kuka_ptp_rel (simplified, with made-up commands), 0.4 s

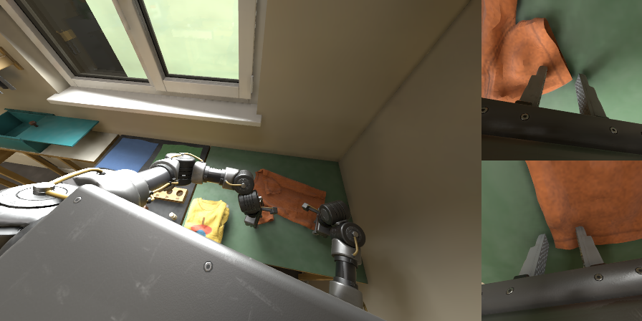R joints 4 -1 0 94 -36 -98 -53, 431 -218 14, 3 -6 -100, 100 -2 3, 40. L joints 44 18 -87 95 -62 -40 59, 359 38 15, 3 -24 -97, -100 1 -3, 42. Torso joints 900. Base. Head 22 53. Camera 119 28 788, 56 23 -80, 38 -93 0

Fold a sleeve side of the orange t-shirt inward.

R: PTP_REL {A1 0.01, A2 0.64, A3 -1.15, A4 0.07, A5 0.17, A6 0.65, A7 0.97}
R: GRIP(32.3)
L: PTP_REL {A1 -0.11, A2 0.30, A3 -0.04, A4 0.20, A5 0.94, A6 -0.44, A7 -0.81}
L: GRIP(33.0)
